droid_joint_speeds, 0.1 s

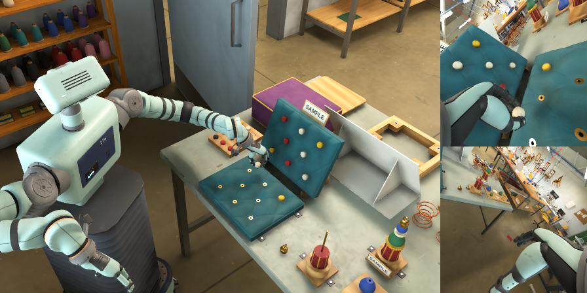R joints 55 120 -35 130 113 -65 61, 403 -354 312, 0 0 -100, 100 0 0, 81, tips 13 -10 103, 18 89 104, 3 90 105. L joints 29 52 -11 105 62 -103 81, 531 383 95, 0 0 -100, -91 -42 0, 18, tips 12 -24 104, 18 -53 105, 4 -55 105. Torso joints 242. Base. Camera 863 -737 1255, -30 67 -68, 92 40 -1

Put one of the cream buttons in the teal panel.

[0.00, 0.01, 0.00, 0.01, 0.00, 0.00, 0.00, 0.00, 0.000, 0.000, 0.000, 0.000, 0.000, 0.000, 0.000, 0.000, 0.000, 0.41, -0.31, -0.30, -0.49, -0.25, 0.09, -0.08, 0.97, 0.000, 0.000, 0.000, 0.000, 0.000, 0.000, 0.000, 0.000, 0.000, 0.000, 0.000, 0.000, 0.00]
